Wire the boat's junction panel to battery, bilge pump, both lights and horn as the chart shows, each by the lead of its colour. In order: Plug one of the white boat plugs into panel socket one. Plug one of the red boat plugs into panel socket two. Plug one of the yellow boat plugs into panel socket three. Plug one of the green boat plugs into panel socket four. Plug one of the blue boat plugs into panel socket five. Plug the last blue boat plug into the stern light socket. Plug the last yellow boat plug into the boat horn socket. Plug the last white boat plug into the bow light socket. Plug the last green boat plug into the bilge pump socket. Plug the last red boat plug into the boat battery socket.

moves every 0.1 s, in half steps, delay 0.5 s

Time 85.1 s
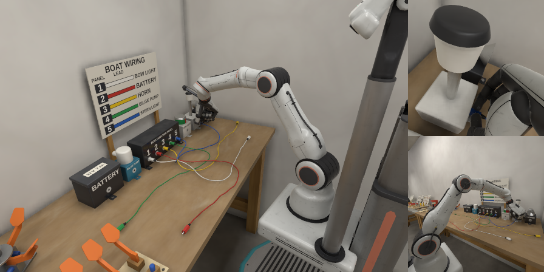C527 R491652587469595498549517585000t522552655i526579658m509564589r486561579l468559572e564562480

R507496498
Rt504518490i504482488
R503496499t501506497i501493497
R500498500t499500500i501500500
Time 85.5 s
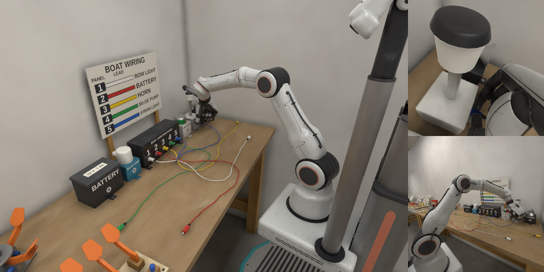C527 R491652587469595499549517585000t521552655i526579658m509564589r486561579l468559572e564562480

R500498500t500499500i501501500
Rt500498500i500502500
Rt500497500i499503500
Rt501494499i499507499m500499503r500499502l500499502
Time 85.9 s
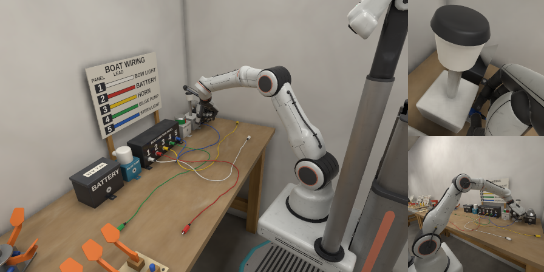C527 R491652587469595497545517588000t522552655i526578658m509564589r486561579l468559572e565561480

Rt502494500i499509499m500499508
Rt502501500i500502499m500499508r500497508l501497507
R510488497t501500500i499502499m499500509r500498505l501499504
R522472491t500496500i499505500m499499507r500496506l502498507
